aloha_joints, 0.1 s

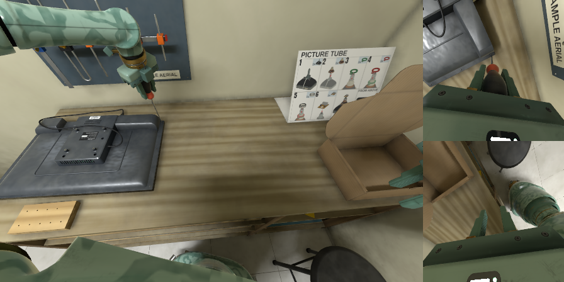R joints 102 81 -75 136 -122 124 102, 355 -328 968, -1 1 -100, -100 0 1, 30. L joints 124 45 -122 84 121 -84 127, 613 336 921, 17 10 -98, 91 -39 12, 35. Torso joints 236. Base. Head 11 53. Camera 183 14 1262, 59 12 -80, 20 -98 0
[2.167, 0.782, -2.136, 1.464, 2.112, -1.462, 2.215, 0.31, 1.780, 1.422, -1.311, 2.374, -2.138, 2.167, 1.782, 0.27, 0.236, 0.000, 0.000, 0.000, 0.200, 0.921]

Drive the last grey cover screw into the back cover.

[2.234, 0.727, -2.253, 1.438, 2.192, -1.433, 2.701, 0.00, 1.783, 1.423, -1.309, 2.375, -2.136, 2.171, 1.780, 0.27, 0.235, 0.000, 0.000, 0.000, 0.200, 0.921]
